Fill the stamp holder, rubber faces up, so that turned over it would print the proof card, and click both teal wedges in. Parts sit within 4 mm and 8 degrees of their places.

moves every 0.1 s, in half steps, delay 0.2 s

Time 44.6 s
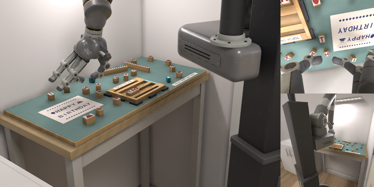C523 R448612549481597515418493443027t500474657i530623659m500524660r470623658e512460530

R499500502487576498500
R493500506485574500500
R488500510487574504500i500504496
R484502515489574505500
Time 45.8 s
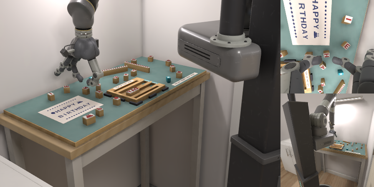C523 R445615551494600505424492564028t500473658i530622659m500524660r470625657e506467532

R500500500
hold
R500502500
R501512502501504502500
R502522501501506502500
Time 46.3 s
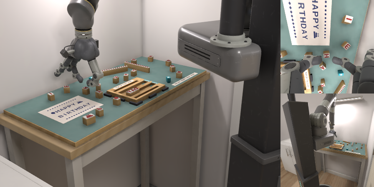C523 R445616552494600505424492564028t500473658i530622659m500524660r470625657e505468532

R502522501
R500516500t500504500i500503497m500495499
R500510500t500505500
R499508498m500495500
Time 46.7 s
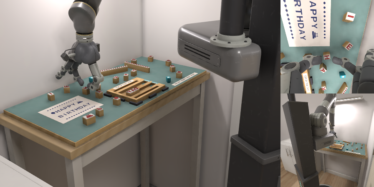C523 R445620552494600505425492566028t500473658i530622659m500524660r470625657e504470532

R499508498t500503501m500495500
Rt500502501m500495500
Rt500502501m500495500
Rt500499500m500499499
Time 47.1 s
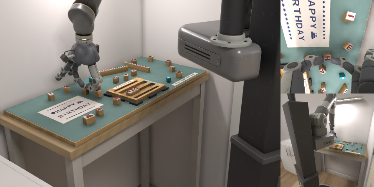C523 R445620552494600505425492566015t500480657i530621660m500518660r470625657e503471532

Rt500500499i500502498m500496498r500497503
R504504499t500501498i500499501m500495497r500494505
R504498499t500502499i500497502m500494498r500493506
R501490498i500497503r500492506e506492500
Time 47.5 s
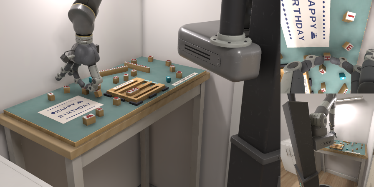C523 R445621552494600505425492566015t500480657i530621660m500518660r470624657e503471532

R502478499t500503499i500495503m500494498r500492506e512486499
R510464499t500505498i500492506m500493497r500492506e522472496
R527458498i500492506m500492497r500492505e529462493
R561464494502498499500i500492505m500492496r500492505e541452492
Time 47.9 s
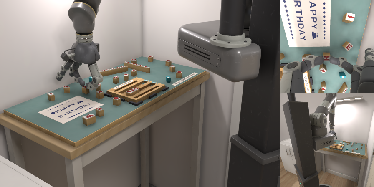C523 R445618552494600505425492566014t500479658i530617664m500517660r470615664e505469532

R591474492502498501500i500493505r500492505e552446491
R614484491501496502500i500494503r500492505e553446490
R626494490501496502500i500494503r500492504e550454492
R628502489501496502500i500498501r500493503
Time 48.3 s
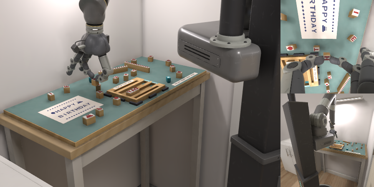C523 R460610550492599507425490565014t500479658i530607671m500517660r470605671e516456529

R622504489500496500500i500495502r500495502
R600504491500498500500i500495502r500496502
R571506494
R539506497i500496502
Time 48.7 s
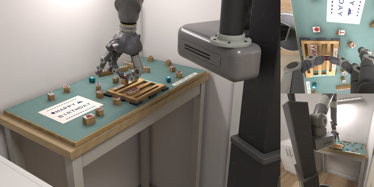C523 R485610548490599507423488562014t500479658i530602673m500517660r470597675e524449528

R515504500501500498500
hold
hold
R499512498503498503500
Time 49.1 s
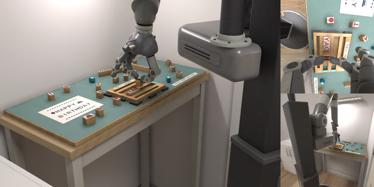C523 R495611548490599508423488562014t500479658i530596676m500517660r470594676e526448527

R501522498504498507500
R501522498504500505500
R500516500
R500510500499500498500
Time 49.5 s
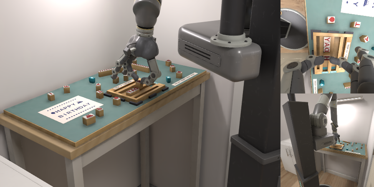C523 R495614547488599509422485561014t500479658i530595676m500517660r470594677e522449526

R500506500496500495500
R498506501493500492500
R496506501491500490500
R496506499493500492500
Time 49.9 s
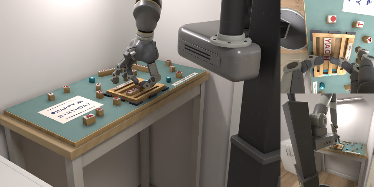C523 R495616547489599509422486562014t500479658i530595676m500517660r470594677e519452526

R496508499t500504498m500494497
R497506497t500501499m500498499
R499504498t500499500m500501500
Rt500498500m500502500
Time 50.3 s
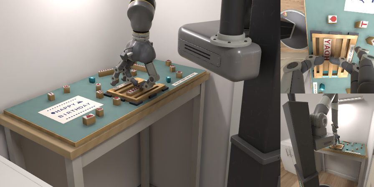C523 R494618547495600505422493562014t500479658i530595676m500517660r470594677e521454532

Rt500497500m500503500
Rt500499500i500511494m500503500r500511494
Ri500517491r500517491
Ri500523486r500517491
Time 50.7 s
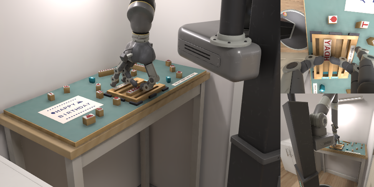C523 R494619547495600505422493562017t500478658i530595676m500518660r470594677e520454532

R501494502i500516489r500516489
R498486501t500497500i500510492m500503499r500514489
R491478498i500505496r500511491
R477474499501500502500i500503497m500503500r500507494
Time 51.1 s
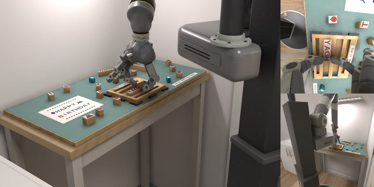C523 R494618547495600505422493562019t500477658i530618663m500520660r470613666e521454531

R446478495501500504500i500505496
R414484492503502503500i500505496
R392492488504502505500i500505496r500501499e463514480
R386498488504502505500i500505496e457522481
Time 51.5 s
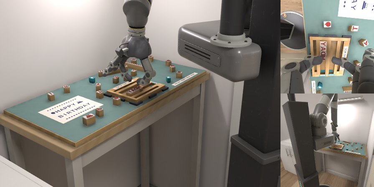C523 R488613546493600505422491562025t500475657i530618663m500523660r470624658e523451530

R399506490506502505500e453526481
R418510491506500505500e457526481
R450514494e467520489
R479514498e479514494
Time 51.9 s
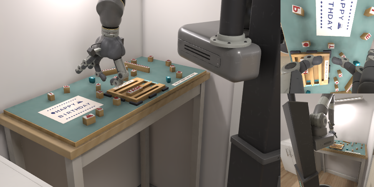C523 R462613544490599509423487563026t500474657i530624658m500523660r470624657e511457525

R494512502
hold
R502502499501500502500
hold
